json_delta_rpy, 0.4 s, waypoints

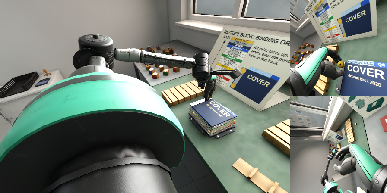R 423 -122 1137, -28 93 25, 70 38 -60, 19, tips 15 30 124, 24 64 125, 6 64 125, -10 40 66, -22 39 59. L 464 486 841, -1 0 -100, -79 -61 0, 31, tips 15 -24 125, 23 -70 125, 6 -70 125, -10 -40 66, -21 -39 60. Base. Head 73 34. Camera 109 85 1251, 14 79 -60, 94 -30 -18

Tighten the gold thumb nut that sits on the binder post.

{"right": {"position": {"x": 0.8, "y": -0.2, "z": -0.3}, "thumb": {"thumb_x": 0.2, "thumb_y": 0.3, "thumb_z": 0.0}, "index": {"index_x": 0.0, "index_y": -0.2, "index_z": 0.0}, "middle": {"middle_x": 0.0, "middle_y": -0.2, "middle_z": 0.0}, "little": {"little_x": 0.3, "little_y": 0.0, "little_z": -0.1}}, "left": {"position": {"x": 2.4, "y": -3.0, "z": 0.9}, "rotation": {"roll": 0.5, "pitch": 0.2, "yaw": 40.0}, "grip": 0.24, "thumb": {"thumb_x": 0.0, "thumb_y": -6.0, "thumb_z": 0.0}, "index": {"index_x": 0.0, "index_y": 4.0, "index_z": 0.0}, "middle": {"middle_x": 0.0, "middle_y": 4.0, "middle_z": 0.0}, "ring": {"ring_x": 0.0, "ring_y": 0.3, "ring_z": -0.6}, "little": {"little_x": -0.2, "little_y": 0.0, "little_z": -0.3}}, "base": {"forward": 0.0, "left": -0.2, "turn_left": 0.0}, "head": {"pan": -0.2, "tilt": 0.0}}
